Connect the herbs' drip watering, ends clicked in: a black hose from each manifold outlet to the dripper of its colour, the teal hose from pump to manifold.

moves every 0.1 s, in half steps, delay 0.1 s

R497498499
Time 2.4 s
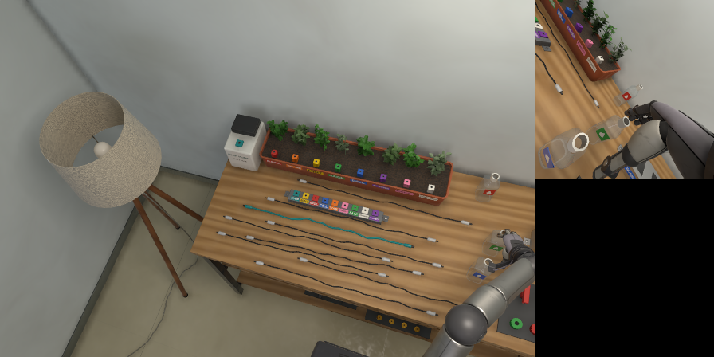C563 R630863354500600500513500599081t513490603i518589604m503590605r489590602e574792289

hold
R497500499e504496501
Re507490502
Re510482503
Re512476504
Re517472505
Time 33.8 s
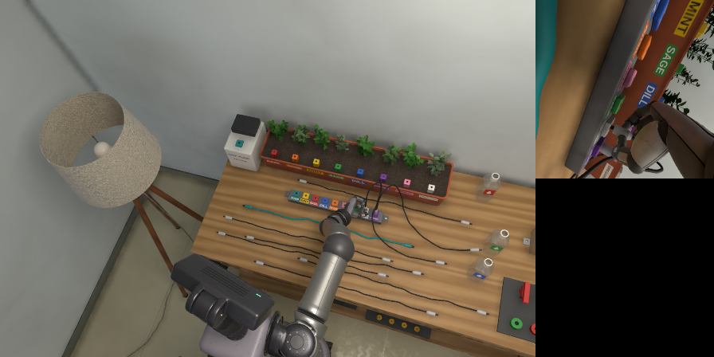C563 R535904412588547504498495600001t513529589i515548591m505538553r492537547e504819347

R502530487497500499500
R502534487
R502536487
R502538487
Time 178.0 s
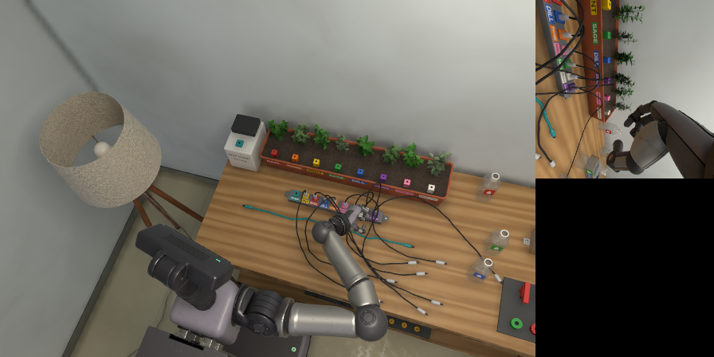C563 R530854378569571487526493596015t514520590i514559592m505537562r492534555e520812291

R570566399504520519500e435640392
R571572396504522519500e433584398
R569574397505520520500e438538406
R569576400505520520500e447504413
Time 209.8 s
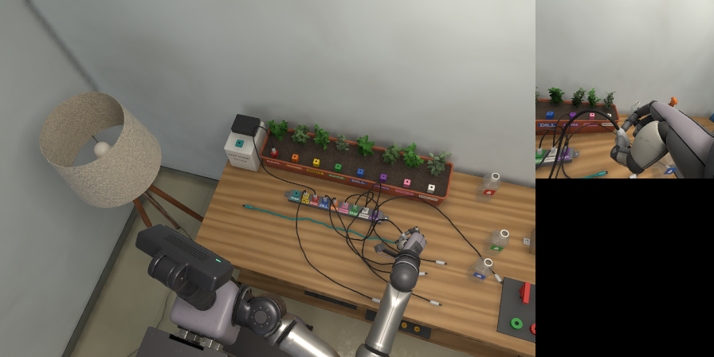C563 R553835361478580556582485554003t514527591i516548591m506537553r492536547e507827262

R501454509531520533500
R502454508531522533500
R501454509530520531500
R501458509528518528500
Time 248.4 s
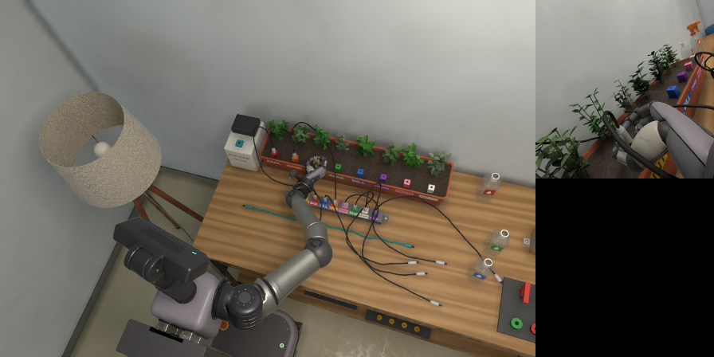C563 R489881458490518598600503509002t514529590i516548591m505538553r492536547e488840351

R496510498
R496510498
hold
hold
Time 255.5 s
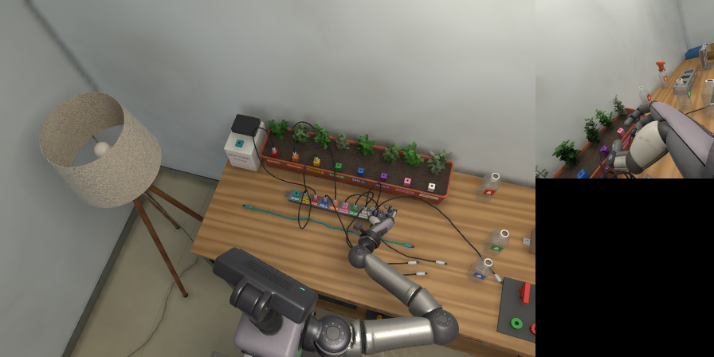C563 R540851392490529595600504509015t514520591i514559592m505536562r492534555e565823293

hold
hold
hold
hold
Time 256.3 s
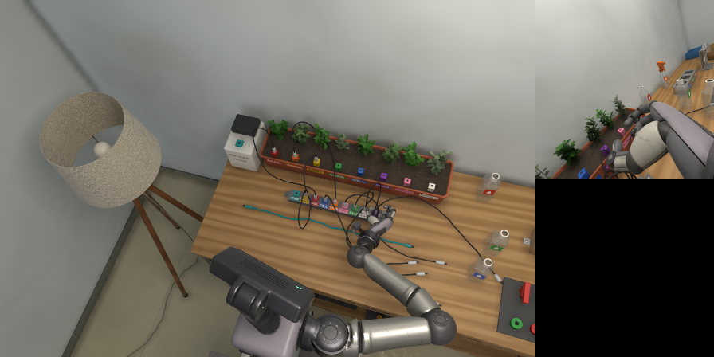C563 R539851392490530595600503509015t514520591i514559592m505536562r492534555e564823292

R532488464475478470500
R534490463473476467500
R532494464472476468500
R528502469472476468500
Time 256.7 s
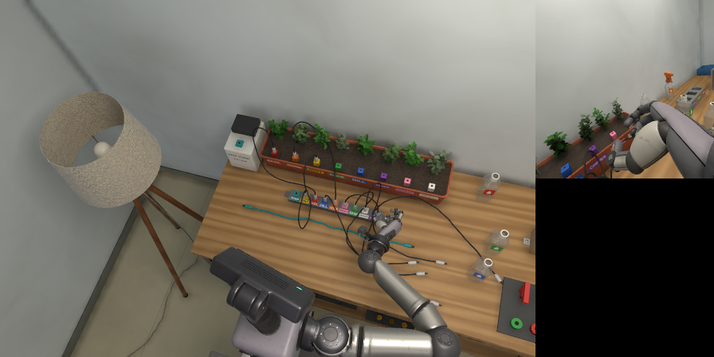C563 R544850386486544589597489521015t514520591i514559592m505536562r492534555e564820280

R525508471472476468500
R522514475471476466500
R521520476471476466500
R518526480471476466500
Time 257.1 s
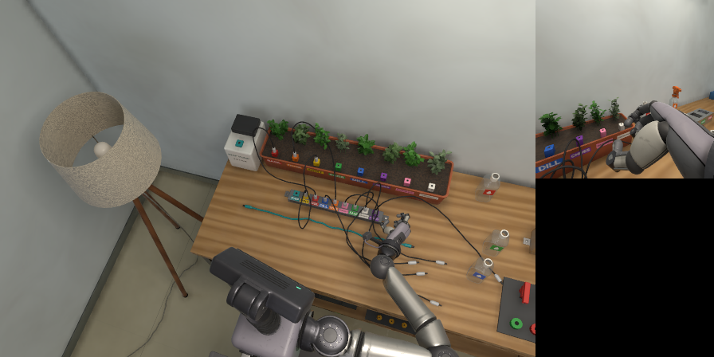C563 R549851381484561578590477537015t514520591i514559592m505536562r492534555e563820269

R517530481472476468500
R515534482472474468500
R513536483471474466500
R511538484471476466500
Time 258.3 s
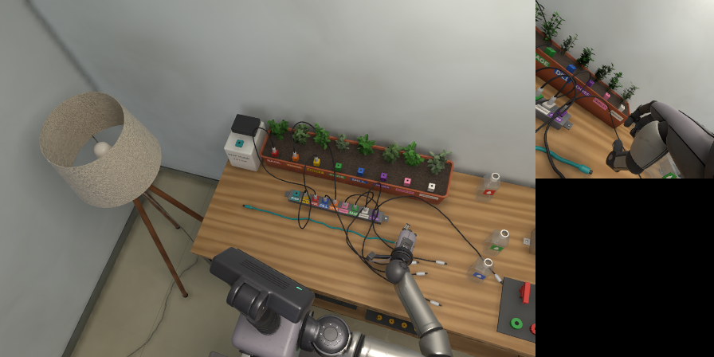C563 R557872371506594534547467582015t514520591i514559592m505536562r492534555e561820265

R506548487472476468500
R506548487472476468500
R506548487471476466500
R507550484471476466500
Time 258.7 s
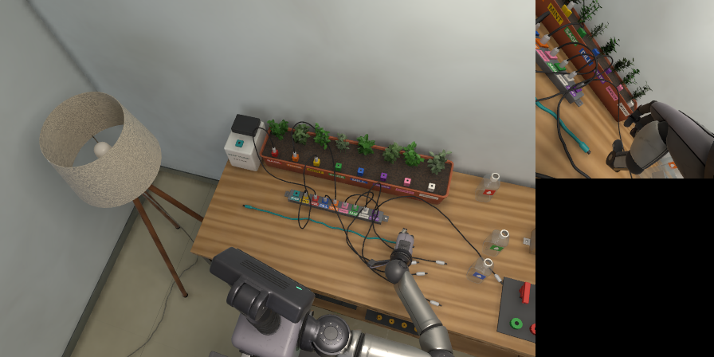C563 R558880368520596521529474592015t514520591i514559592m505536562r492534555e562821268

R505550485471476466500
R507552484472476468500
R508556486473476467500
R513568487475478470500
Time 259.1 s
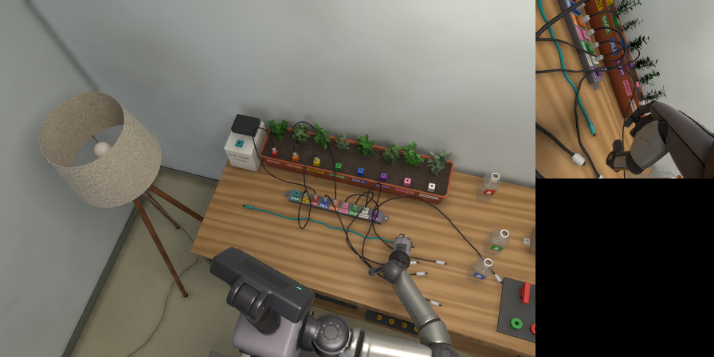C563 R560888365536593508512487598015t514520591i514559592m505536562r492534555e563822272

R517578490477480474500
R521580492
R520572495492494491500
R513550499
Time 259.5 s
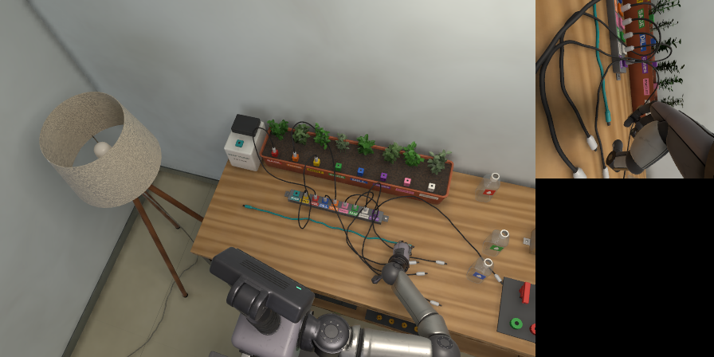C563 R564900363549587501499499600015t514520591i514559592m505536562r492534555e564824278

R507526500
hold
hold
hold
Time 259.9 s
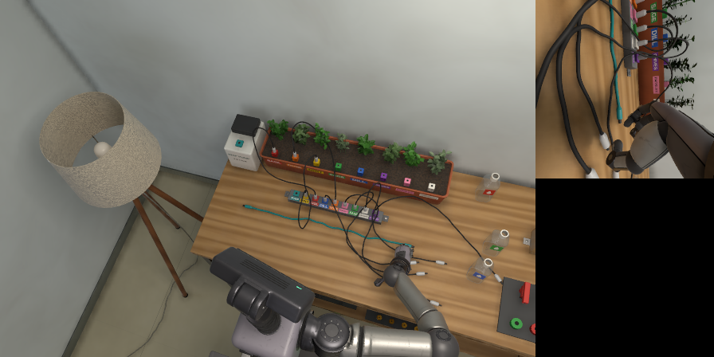C563 R566907363550586501498500600015t514520591i514559592m505536562r492534555e564825280

R508514498t500504500i500497500
R518530494t501506498i501494498m500500499r500500499e498512501
R522540494t500502500i500497500m500500501r500499500
R520542495500502500500t500506498i501493497m500500499r500500499
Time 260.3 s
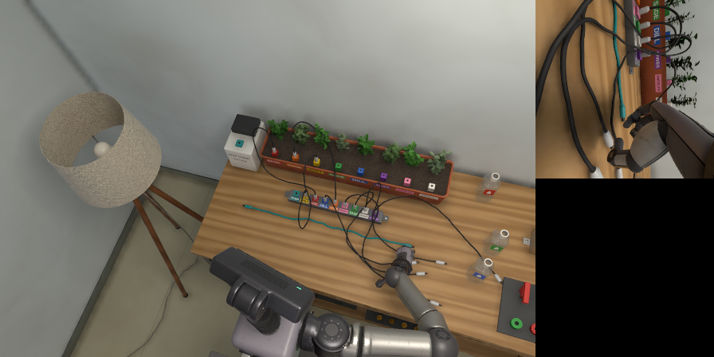C563 R568910362550586501499500600009t514524590i515555591m505536562r492534555e564826281

R514536496t501513495i502487494m500500498r500500498
R506530499t500499500i500499500m500501500r500501500
Rt500495502i499506503m500500501r500500501
Rt500493503i498508504
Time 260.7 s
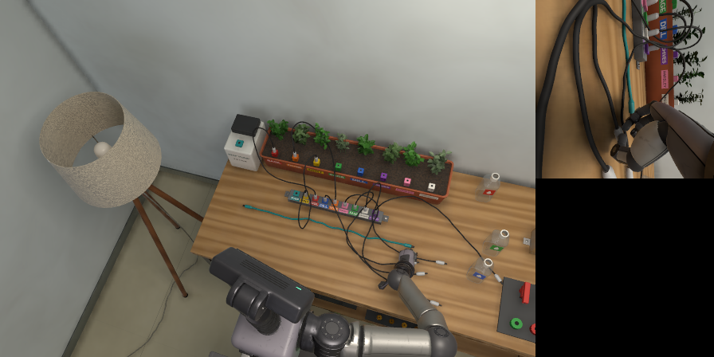C563 R570915361550586500499500600003t514528588i515550589m505537561r492534554e564828283

Rt500497502i499505502
hold
hold
R498502501
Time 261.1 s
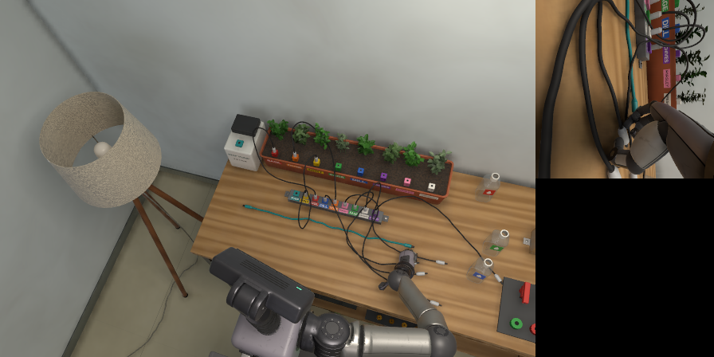C563 R570916361550586500499500600009t514524591i514555592m505536562r492534555e564829283

hold
Rt501499500i500502501
Rt501505500i501496501
R500500500i501495500
R500498500
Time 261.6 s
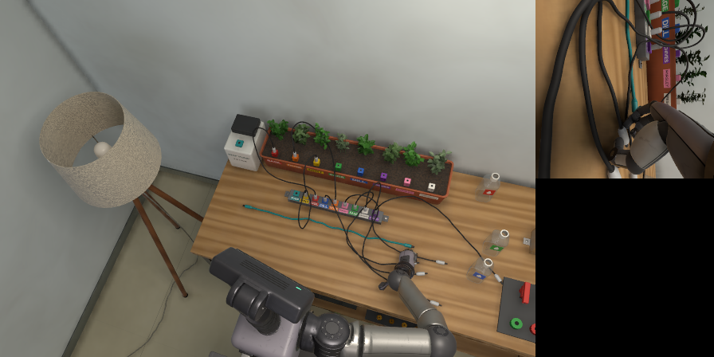C563 R570916361550586501500500600009t514524591i515555592m505536562r492534555e564829283

Rt500502500i501495500
R502490499t499496500i500495500
R500464500501500502500t500501498i501495498
R502430503502502503500t501509495i502490494m500500498r500500498
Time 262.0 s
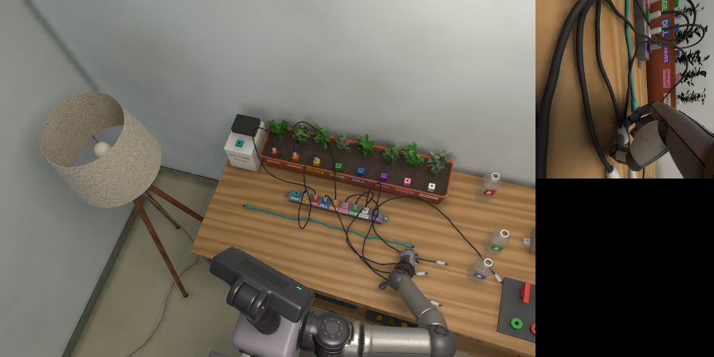C563 R570916361550587500499500600004t515527591i515550592m505536562r492534555e564828283

R507394508504504507500t501512495i502490494m500500497
R511374510507508512500t501507497i501494497r500500497
R512362512508510514500m500500497
R514360512512512516500m500500497r500500498
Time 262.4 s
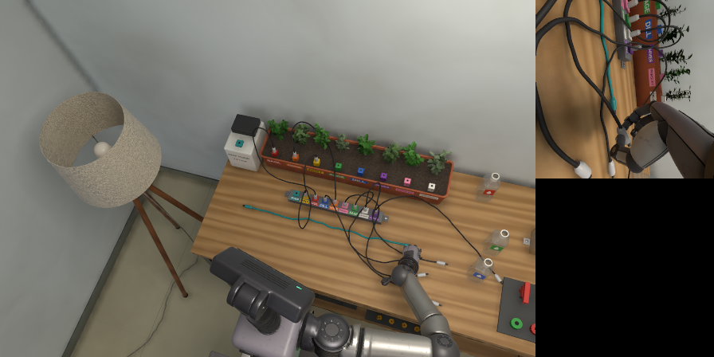C563 R572902362547588501502498600002t515528590i516548591m505536560r492534553e564824276

R514358512515514521500r500500498
R514364512518518526500m500500497r500500498
R513378511521522532500
R512394509522524533500m500500498r500500498
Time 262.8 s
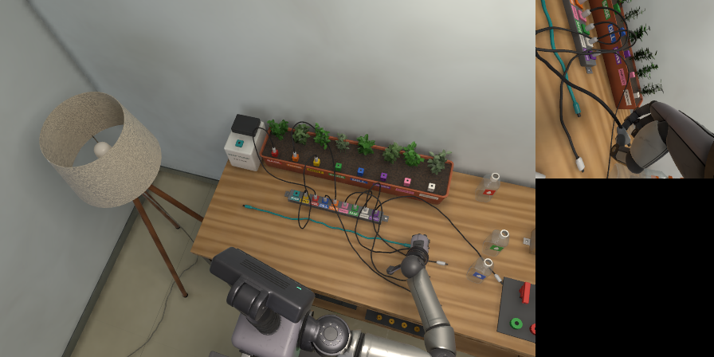C563 R574879364537593505510490599002t515528590i516548591m505536556r492534551e562820267

R512408509523524535500
R511418507523524535500m500501498r500501498
R510428506523524535500
R508434505525524534500
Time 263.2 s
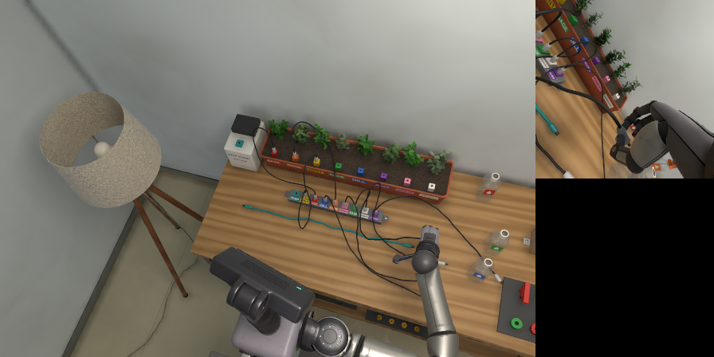C563 R576863366520597514526481595002t515528590i516548591m505537554r492534549e561819263

R508438505525524534500
R508442505525524534500r500501499
R509446504523524535500
R507448503523524535500
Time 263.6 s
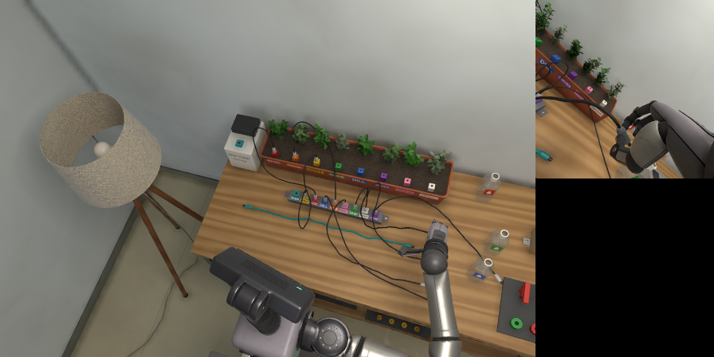C563 R577852367503596526544475587002t515528590i516548591m505537553r492535548e560820261

R507450503523524535500e497496488
R505454501523526535500
R505456501523526535500
R505456501525524534500
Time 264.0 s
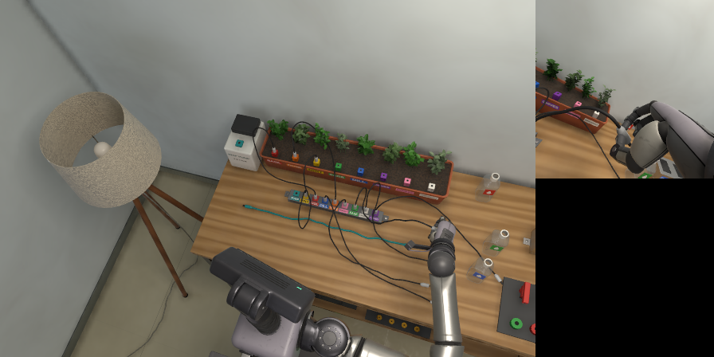C563 R578844368488591540560475576002t515528590i516548591m505537553r492536547e559819259

R507454503525524534500
R505456501525524534500
R504456502523524535500
R504456502523524535500
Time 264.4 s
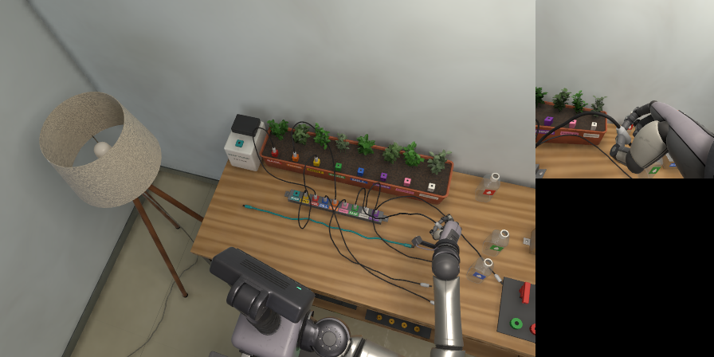C563 R579836368478581554575478563002t515528590i516548591m505537553r492536547e558820257

R502456503523524535500
R504458502525524534500
R504458502525526534500
R504460502525524534500
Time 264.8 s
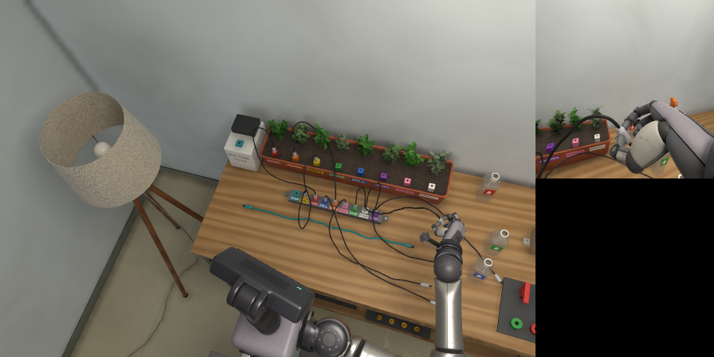C563 R580829369471567568586487549002t515528590i516548591m505537553r492536547e557820256

R502462503520522530500
R501470502517516525500
R499480503509510515500
R498490501505506509500
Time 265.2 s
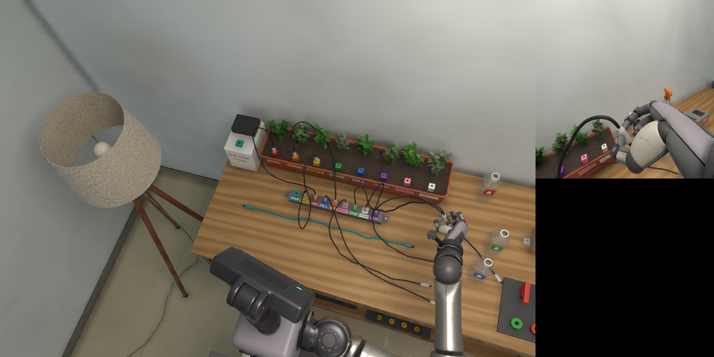C563 R580822370470553579593498537002t515528590i516548591m505537553r492536547e557821255

hold
hold
R498498501
hold
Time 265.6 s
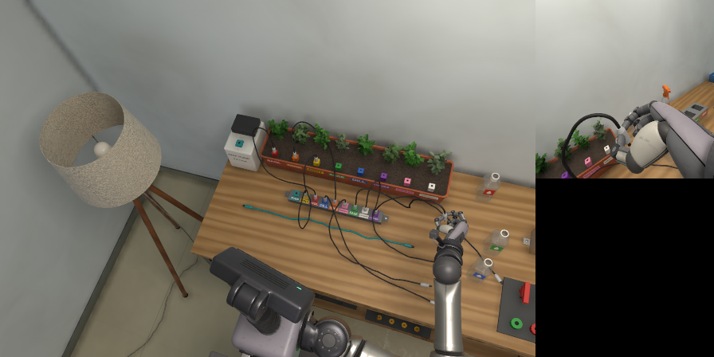C563 R581821370470550581594501534002t515528590i516548591m505537553r492536547e557821255

hold
hold
hold
hold
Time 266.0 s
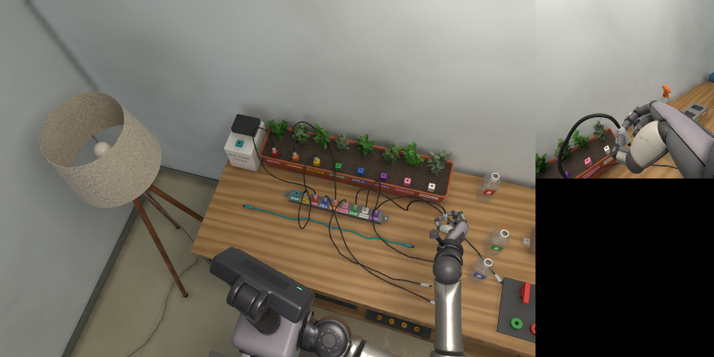C563 R581821370470550581594500534002t515528590i516548591m505537553r492536547e557821255

hold
R476508526503498501500
R452518552
R426528579505496501500
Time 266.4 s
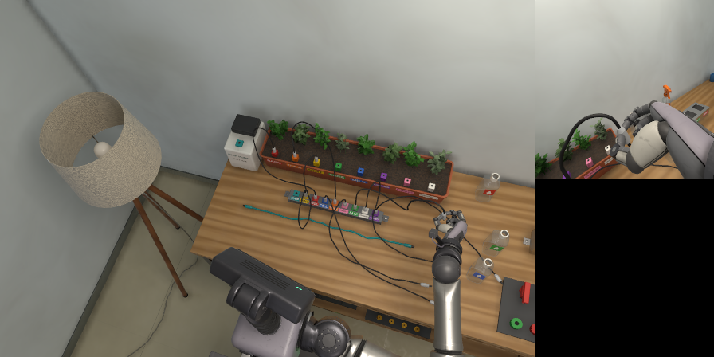C563 R579821372470549582594500535002t515528590i516548591m505537553r492536547e557821256

R412534594508496502500
R404536601509494504500
R403538602509494504500
R402536602509494504500
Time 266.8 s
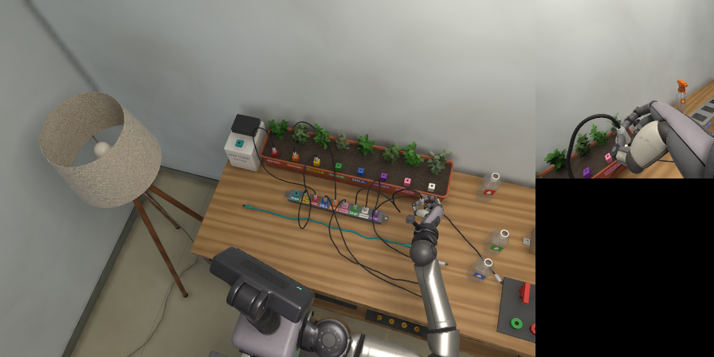C563 R565827387467546583593500537002t515528590i516548591m505537553r492536547e562818266

R404536604509494504500e516492614
R404538604509496504500e509500620
R403542602509496504500e501510623
R403548599509496504500
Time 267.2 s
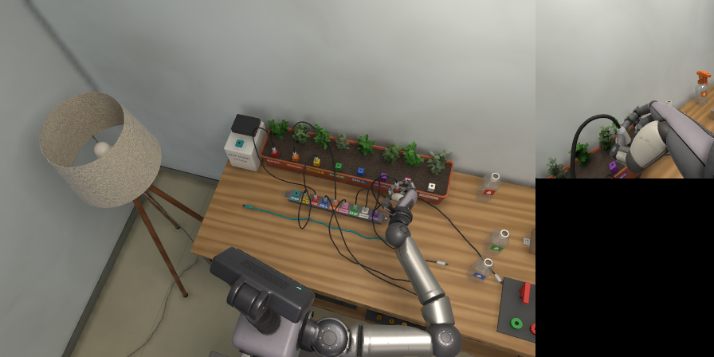C563 R550833404463541584592500540002t515528590i516548591m505537553r492536547e565816284

R407556597509494504500
R411566593509494504500
R413576589509494504500
R418586581509494504500
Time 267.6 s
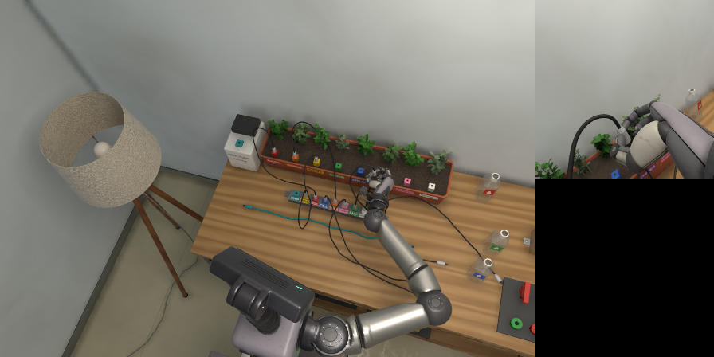C563 R535843421460536584590500543002t515528590i516548591m505537553r492536547e563819304

R423594574509496504500t501507497i501492495e454566588
R432598566507496503500t501509496i501490494e450572576
R443598557t501511495i501489493
R455592545504498502500t501512494i502488492
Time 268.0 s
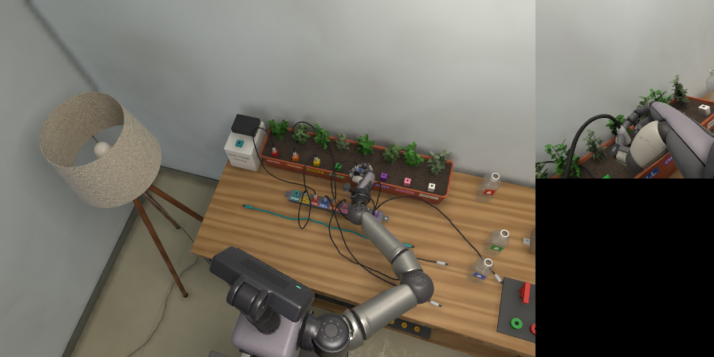C563 R523859434457531584589500546002t515528589i516548591m505537553r492536547e555829320

R463584536t502513494i502486491
R472576528i500487492
R478564522t503507498i501491495m500501499r500501499
R486544515t502505499i501493496
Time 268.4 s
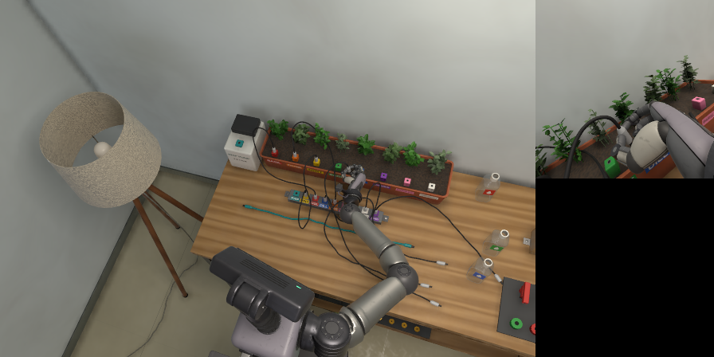C563 R518873440456530585589500546001t514529589i515548591m505537553r492536547e548838328

R491524508
hold
Rt501506497
hold
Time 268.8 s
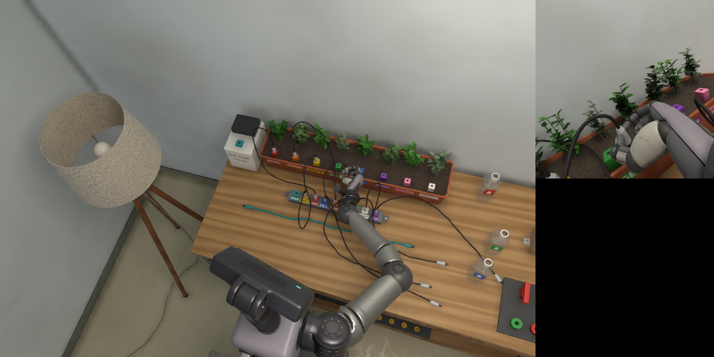C563 R516877442456530585589500546003t515528590i515548592m505538552r492537546e545842330

hold
hold
hold
R496496498
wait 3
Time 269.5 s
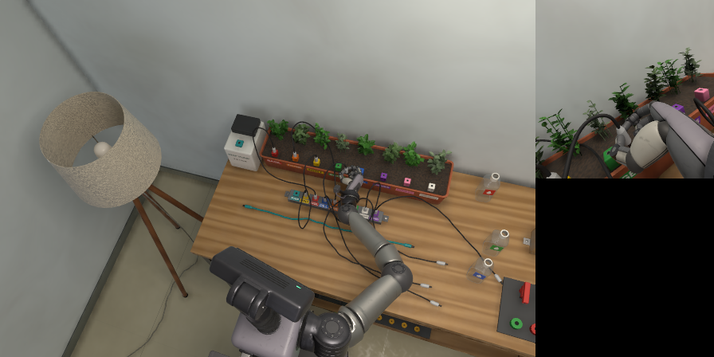C563 R516877441456530585589500546003t515528590i515548591m505538552r492537546e545841330

R488502514503500501500
R477506532507500503500
R467508545509500504500
R467510550510500506500
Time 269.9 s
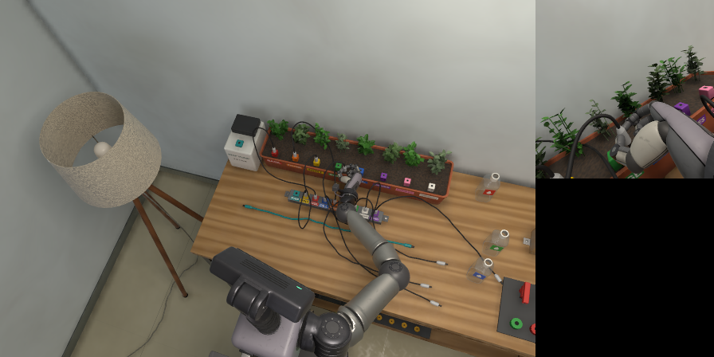C563 R514878445455528585589500546003t515528590i515548591m505538552r492537546e543842332

R470514543508500505500
R477518532507500503500
R485518518504500502500
R492516510
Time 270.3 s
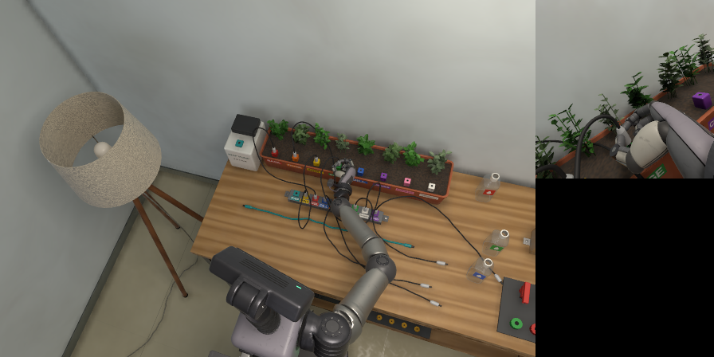C563 R510880452455523586589500547003t515528590i515548591m505538552r492537546e534846338

R497514502
R497510499
R497510499
R497510499t500508497i502492495r500500501
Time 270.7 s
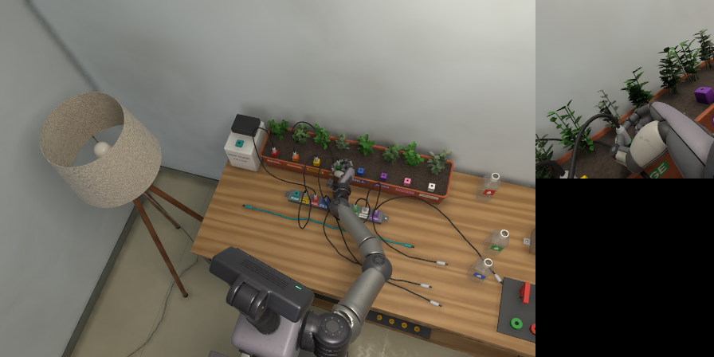C563 R510882452455522586589500546003t515528590i515548591m505538552r492537546e532848339

Rt499509496i502490494
Rt499511495i502489493
Rt500512494i502488492
Rt500514493i502487491
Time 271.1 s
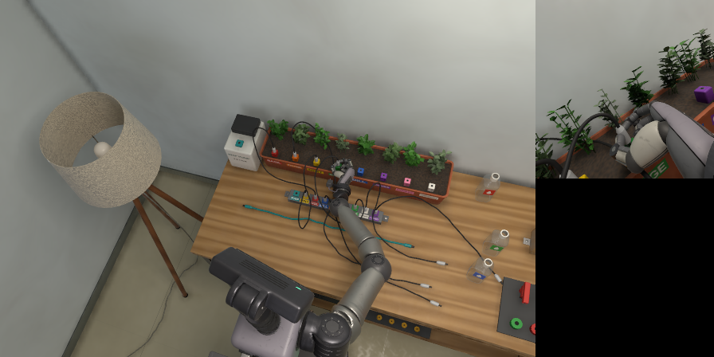C563 R509882452455522586589500546002t515528590i517548591m505538552r492537547e531848339

Ri501486491
Ri502486491
hold
Rt501518490i503483488m500499501
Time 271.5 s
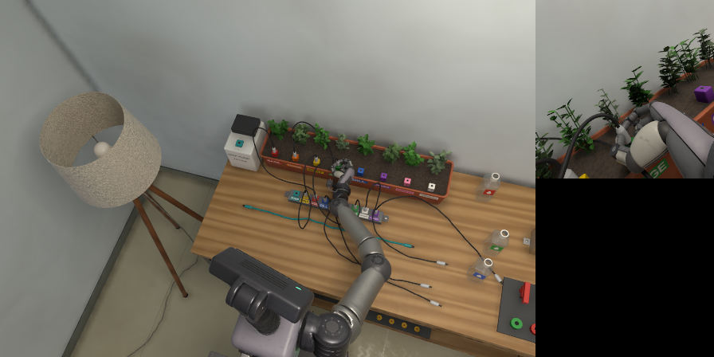C563 R509882452455522586589500546002t515528589i516548591m505538552r492537547e531848339

R499512498496500498500t503525483i505477480r500499500
R500518496493500497500t504526482i506477479
R500522496491500496500t504527482i506475478
R500524496490500494500t503526482
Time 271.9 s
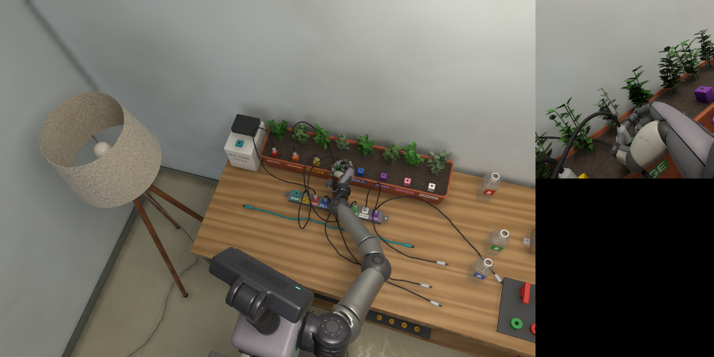C563 R509883452455524586589500546001t515530589i516548591m505537553r492536547e531848339

R500524496491500496500
R500528496491500496500
R498534497t503525481
R497536495
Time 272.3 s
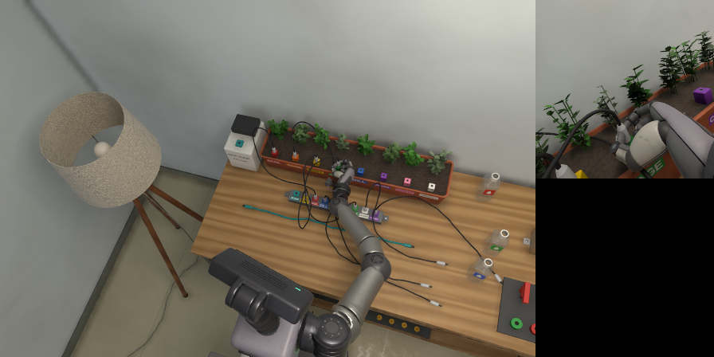C563 R509884452456528585589500546000t517530589i516549592m505537553r492536547e531847340

R495540496
R494540494
R494538494
hold
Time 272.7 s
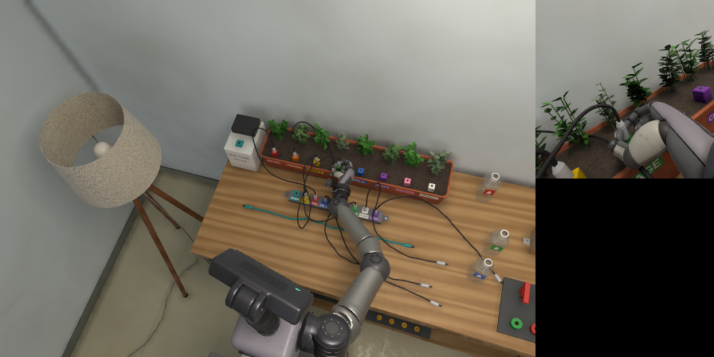C563 R510885452456528585589499546000t521532589i516550592m505537553r492536547e530847340

hold
R495534496
hold
hold
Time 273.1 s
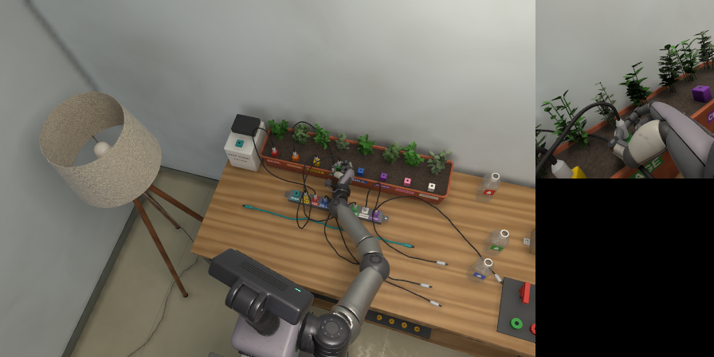C563 R509886452456528585589499546000t522532588i516550592m505537553r492536547e530847340

R492532495
hold
R490534494
R491534496
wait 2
R492534495
R491534493
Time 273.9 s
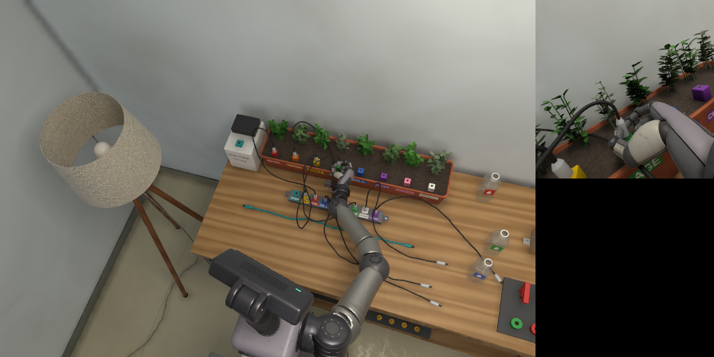C563 R509886452456528585589499546000t522533588i516551592m505537553r492536547e530848340

R491534493
R490536494
Re493520492
hold
R492530495
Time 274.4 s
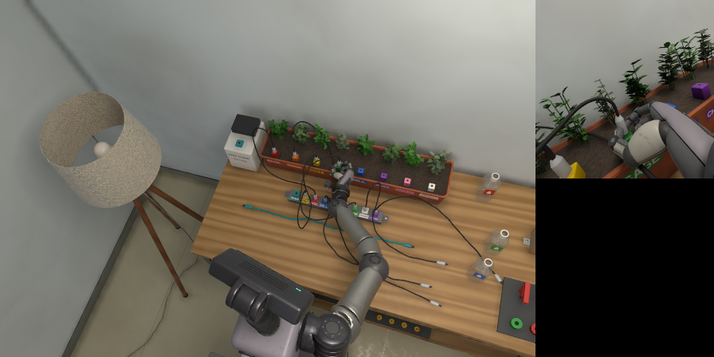C563 R509887452456529585589499546000t522534588i516551592m505537553r492536547e530848340

hold
hold
hold
hold
